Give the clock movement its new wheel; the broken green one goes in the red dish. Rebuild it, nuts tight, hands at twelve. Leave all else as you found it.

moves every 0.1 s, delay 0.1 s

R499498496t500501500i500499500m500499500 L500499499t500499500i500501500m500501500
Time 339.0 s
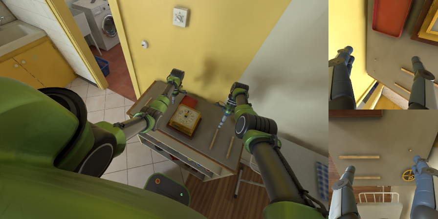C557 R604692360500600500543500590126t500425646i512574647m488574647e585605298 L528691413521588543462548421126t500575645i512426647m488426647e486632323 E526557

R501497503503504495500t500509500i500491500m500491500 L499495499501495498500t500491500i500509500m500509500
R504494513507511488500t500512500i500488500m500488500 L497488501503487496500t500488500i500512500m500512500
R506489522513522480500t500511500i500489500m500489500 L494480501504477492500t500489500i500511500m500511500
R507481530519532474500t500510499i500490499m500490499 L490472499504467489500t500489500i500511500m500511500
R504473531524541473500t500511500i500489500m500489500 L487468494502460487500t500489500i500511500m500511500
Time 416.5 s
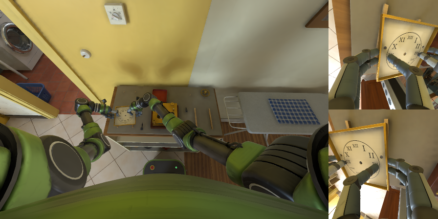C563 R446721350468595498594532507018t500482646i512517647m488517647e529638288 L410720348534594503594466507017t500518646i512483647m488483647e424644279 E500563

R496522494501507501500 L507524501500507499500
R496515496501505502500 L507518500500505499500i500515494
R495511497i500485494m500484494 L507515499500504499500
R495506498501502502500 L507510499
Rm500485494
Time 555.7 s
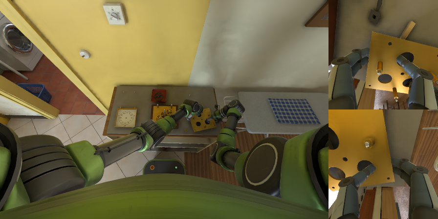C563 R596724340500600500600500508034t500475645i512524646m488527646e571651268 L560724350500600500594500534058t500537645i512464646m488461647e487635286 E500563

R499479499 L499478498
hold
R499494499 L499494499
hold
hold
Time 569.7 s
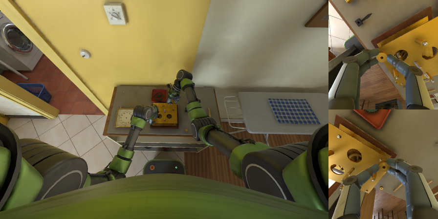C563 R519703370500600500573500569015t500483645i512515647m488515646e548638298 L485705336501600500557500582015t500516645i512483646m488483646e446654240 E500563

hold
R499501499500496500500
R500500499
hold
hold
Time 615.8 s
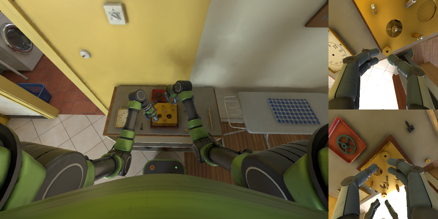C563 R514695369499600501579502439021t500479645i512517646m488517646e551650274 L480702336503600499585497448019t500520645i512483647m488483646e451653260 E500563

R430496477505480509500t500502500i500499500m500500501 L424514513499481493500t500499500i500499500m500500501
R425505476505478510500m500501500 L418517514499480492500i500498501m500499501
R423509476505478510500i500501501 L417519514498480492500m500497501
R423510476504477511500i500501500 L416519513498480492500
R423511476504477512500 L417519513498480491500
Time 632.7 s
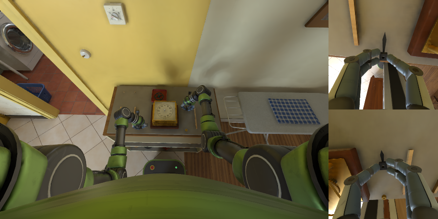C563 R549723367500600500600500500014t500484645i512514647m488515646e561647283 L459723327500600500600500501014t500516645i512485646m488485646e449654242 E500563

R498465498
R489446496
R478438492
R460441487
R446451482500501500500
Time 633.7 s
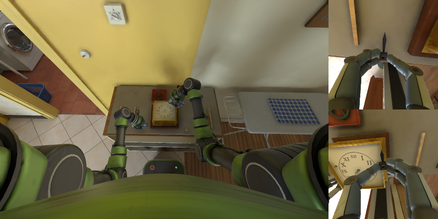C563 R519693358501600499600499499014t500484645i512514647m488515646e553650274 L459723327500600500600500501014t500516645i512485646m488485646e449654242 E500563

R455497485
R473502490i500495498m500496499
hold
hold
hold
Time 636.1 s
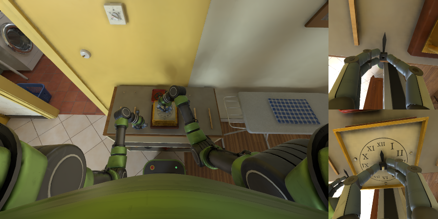C563 R504701353500600499600500497015t500483646i512515647m488515647e551651271 L459723327500600500600500501014t500516645i512485646m488485646e449654242 E500563

R501496499t500497500i500503500m500503500
R501483498t500496500i500504500m500504500
R504469497i500504500 L501496499
R514465490500498500500 L501481499
R528470480500496500500 L503463500
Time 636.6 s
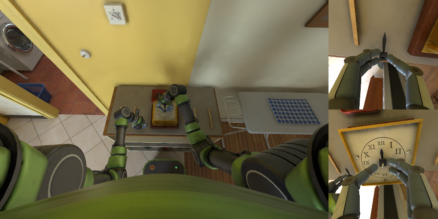C563 R505695352500600500600500497024t500479646i512520647m488520647e551651270 L459722327500600500600500501014t500516645i512485646m488485646e449654242 E500563

R545485468500493500500 L512445506t500498500m500503499
R558500458500491500500 L525437512500501500500
R566511453500490500500 L542442522
R569518451500490500500 L557454530500502500500t500496499i500503499m500503499
R566527453500490499500 L567466536500502500500
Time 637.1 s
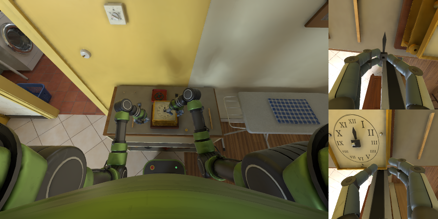C563 R527694338499600500600501508025t500478646i512520647m488520647e558654255 L470701334499600500600501500014t500517645i512485646m488485646e449655248 E500563

R561537457500490499500 L572474538500502500500
R546553466500492499500 L573478539499502500500t500496499i500504499m500504499
R531565476 L571482537500502500500
R516565486 L560490531500502500500t500495499
R508556493 L546498523t500495498
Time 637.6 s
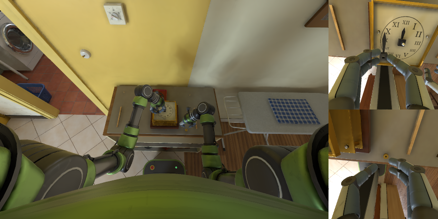C563 R544714325500600500598500518025t500478646i512520647m488520647e559654242 L497692349498600499600502497013t500517646i512486646m488486646e455652268 E500563

R503537496 L527502514
L513501506
L504500501t500497499i500502499m500503499
hold
hold
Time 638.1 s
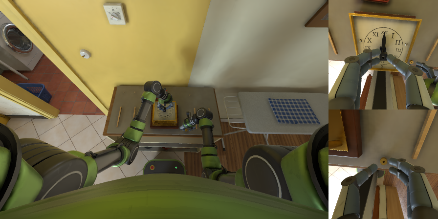C563 R545723324500600500598500518025t500478646i512520647m488520647e559654242 L504693352498600499600501497014t500516645i512486646m488486646e458650273 E500563

hold
hold
hold
hold
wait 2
R499508499 L498504500498502499500
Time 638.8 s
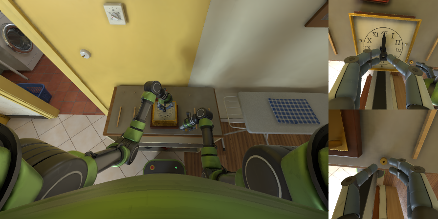C563 R545723324500600500598500518025t500478646i512520647m488520647e559654242 L504693352499600499600501497014t500516645i512485646m488486646e458650273 E500563

R499516500499500500500 L498508501496504499500
R499519500 L498512502496504499500
R499517500t500504500i500495500m500495500 L499513501
R499511500t500505500i500494500m500494500 L499511500
Rt500505500i500494500m500494500
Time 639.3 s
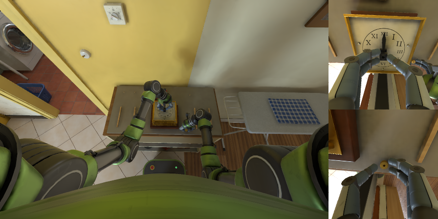C563 R545729324500600499598500518021t500480646i512518647m488518647e559654243 L504697353500600495600500493014t500516645i512485646m488486646e458649275 E500563

Rt500505500i500494500m500494500
R500500498t500505500
Rt500502499i500498499m500497499
R500499499t500505498i500496498m500496498
R500494499
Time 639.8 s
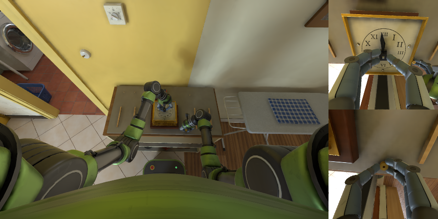C563 R545730324500600499598500518011t500485645i512513647m488513647e559654244 L504698353500600496600500493013t500516645i512486646m488486646e458649275 E500563

R500487499t500506498i500495498m500495498
R500480499
R499477499
R499482499
hold
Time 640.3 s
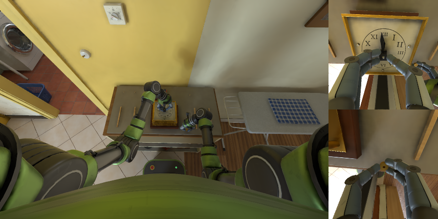C563 R545724324500600499598500518010t500486645i512512647m488512647e559654243 L504698353500600496600500493013t500516645i512486646m488486646e458649275 E500563

R500495499
hold
hold
hold
L499489498
L499481499
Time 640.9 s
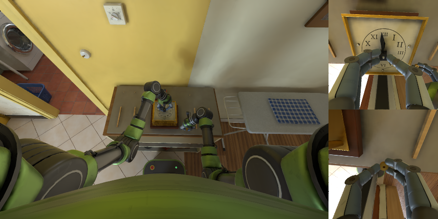C563 R545723324500600499598500518010t500486645i512512647m488512647e558654242 L504698353500600496600500493013t500516645i512486646m488486646e458649275 E500563

L499481499
L500487499i500501500m500501500
L500494499t500499500i500502500
Lt500502501i500498501m500498501
Lt500499500i500501500m500501500
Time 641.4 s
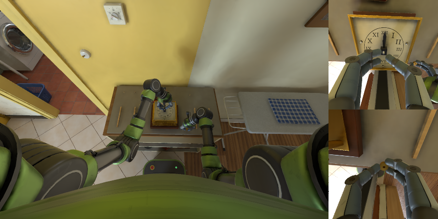C563 R545723324500600499598500518010t500486645i512512647m488512647e559654242 L504693353500600496600500493008t500513644i512488646m488488646e459649276 E500563

Lt500498501i500502501m500502501
Lt500499500i500501500m500501500
Lt500496498i500503499m500503499
Lt500499500i500501500m500501500
Lt500497499i500503499m500502499
L499499500t500497499i500503499m500503499
Lt500501500i500499500m500499500
Lt500499500i500501500m500501500
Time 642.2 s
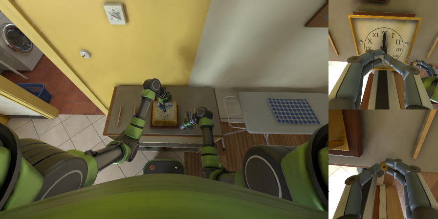C563 R545723324500600499598500518010t500486645i512512647m488512647e559654242 L504692353500600495600500493000t500509644i512492645m488492645e459649276 E500563

Lt500499500i500501500m500501500
hold
Lt500502501i500498501m500498501
Lt500501500i500500501m500499500
Lt500502501i500498501m500498501
Lt500501501
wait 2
L501501496508499502500
L502502494515498504500
L502503492521497505500
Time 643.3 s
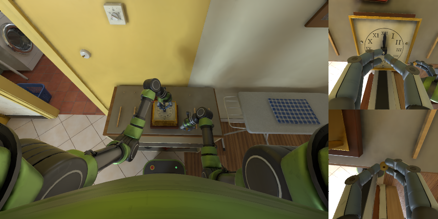C563 R545723324500600499598500518010t500486645i512512647m488512647e559654242 L504693353499600499600501493003t500511645i512490647m488490646e458650273 E500563

L502503492522497506500
L502504492520497505500
L501507494517498505500
L500511496511498503500
L500513498
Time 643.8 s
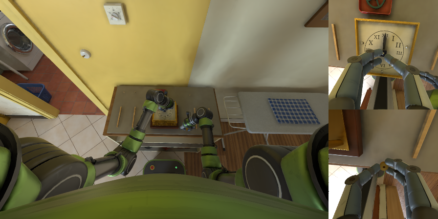C563 R545723325500600499598500518010t500486645i512512647m488512647e559654243 L505695351491596525599510498003t500511645i512490647m488490646e455653260 E500563

L500511499
L500506499501500500500
hold
Lm500500501
hold
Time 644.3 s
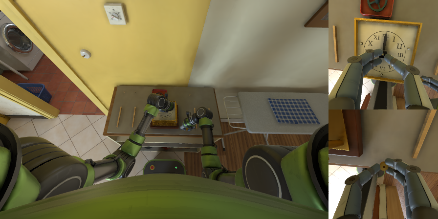C563 R545723325500600499598500518010t500486645i512512647m488512647e559654243 L505697352490595529599511500003t500511645i512490647m488490646e455654259 E500563

hold
L500504499500497500500m500500502
L500504500500496500500
L500504499500501500500
L499504499499506499500
L499504499499503499500
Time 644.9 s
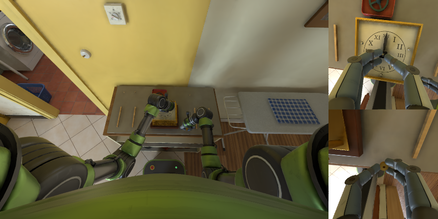C563 R545723325500600499598500518010t500486645i512512647m488512647e559654243 L505697352489595529599511502003t500511645i512490647m488490646e455654260 E500563

L499504499499497499500m500499502
L500504499500499500500
L501504499500504500500
L500504499500504500500
L500504499499500500500
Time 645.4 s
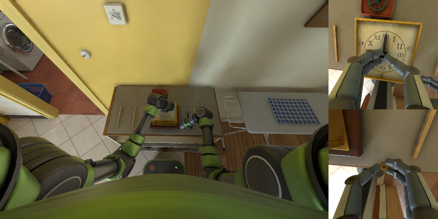C563 R545723325500600499598500518010t500486645i512512647m488512647e559654243 L505697352490595529599511498003t500511645i512490647m488490647e455654260 E500563

hold
hold
L500505499500499499500m500498501
hold
hold
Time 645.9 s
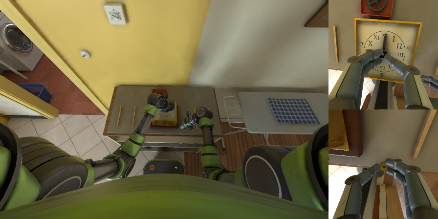C563 R545723325500600499598500518010t500486645i512512647m488512647e559654243 L505697352490595529599511499003t500511645i512490647m488490647e455653259 E500563

L499504499
L499502499m500499502
L499494499499500500500
L499486499
L499485500
L500488499m500501499
